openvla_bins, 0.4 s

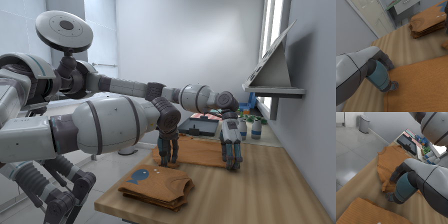R -1 197 749, 0 98 21, 29 -20 94, 45, tips 22 25 153, 30 91 155, 6 91 154. L 241 198 761, -1 98 18, -2 -18 98, 50, tips 21 -23 153, 30 -93 155, 6 -93 154. Base. Camera 358, 1 -98 -19

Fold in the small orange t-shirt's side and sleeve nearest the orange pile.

128 129 129 128 128 128 88 128 131 128 128 125 128 128 125 128 128 129 128 128 128 128 91 129 123 128 128 132 128 128 131 128 128 128 128
